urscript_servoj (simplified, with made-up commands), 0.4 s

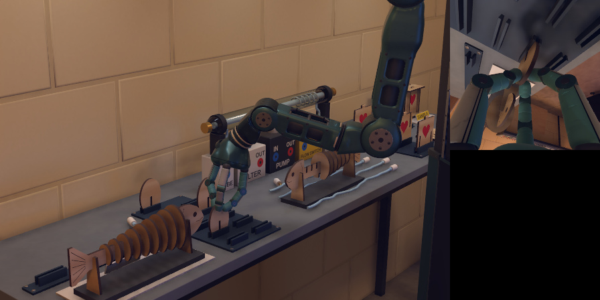R joints 22 0 106 -7 -62 -140, 459 -120 85, 28 20 -94, -60 80 0, 10, tips 0 -14 153, 12 7 153, -11 6 153. Torso joints 833. Base. Camera 781 1484 711, -20 -94 -29, -98 20 0
servoj([0.3832, -0.0077, 1.8480, -0.1256, -1.0805, -2.4510])
rq_move(237)
set_thumb([0.000, -0.014, 0.153])
set_index([0.012, 0.007, 0.153])
set_middle([-0.011, 0.006, 0.153])
set_torso([0.833])
set_base([0.000, 0.000, 0.0000])

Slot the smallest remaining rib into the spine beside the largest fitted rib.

rq_move(255)
set_thumb([0.000, -0.008, 0.150])
set_index([0.002, 0.001, 0.148])
set_middle([-0.003, 0.001, 0.148])
set_base([0.000, 0.000, -0.0002])
